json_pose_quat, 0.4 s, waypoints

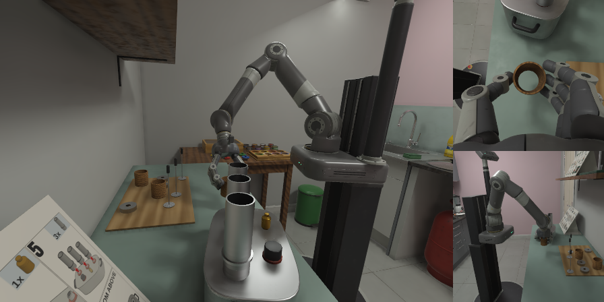R 446 141 113, -15 60 -79, 97 25 0, 58, tips 0 -40 176, 30 35 178, 0 41 178, -30 36 178. Base. Camera 446 896 419, 2 -97 -24, -100 -3 4
{"arm": {"position": [0.446, 0.141, 0.113], "rotation": [0.257, -0.580, -0.747, -0.201], "gripper": 0.058, "thumb": [0.000, -0.040, 0.176], "index": [0.030, 0.035, 0.178], "middle": [0.000, 0.041, 0.178], "ring": [-0.030, 0.036, 0.178]}, "base": [0.000, 0.000, 0.000]}

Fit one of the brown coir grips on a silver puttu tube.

{"arm": {"position": [0.440, 0.164, 0.164], "gripper": 0.042, "thumb": [0.000, -0.038, 0.175], "middle": [0.000, 0.036, 0.177], "ring": [-0.030, 0.036, 0.177]}}
